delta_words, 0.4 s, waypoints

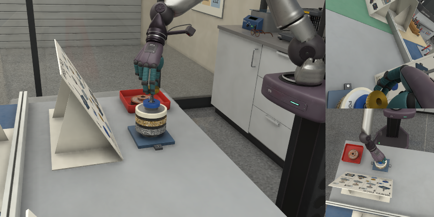R -16 335 952, 0 100 0, -29 0 -96, 35, tips 15 22 124, 24 71 125, 6 71 125, -10 43 56, -22 42 51. Base. Camera 504, 2 39 92, 100 -5 0

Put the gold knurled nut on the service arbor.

R right 0 ccw 55 close 14t503525493i498487497m500489496r500500500l501499501 B501500500
